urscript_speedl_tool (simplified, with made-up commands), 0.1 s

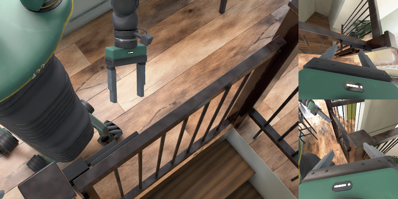R -359 896 207, 81 55 21, 35 -16 -92, 110. L -45 968 451, 2 69 -72, -83 -39 -39, 80. Camera 1958, 2 91 41, 100 -2 0

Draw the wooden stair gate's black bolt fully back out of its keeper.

right: speedl(in_tool([-0.003, 0.002, -0.002, 0.00, 0.00, 0.00]), a=5)
right: rq_move(0)
left: speedl(in_tool([-0.091, 0.117, 0.185, 0.15, -0.09, -0.43]), a=5)
left: rq_move(103)
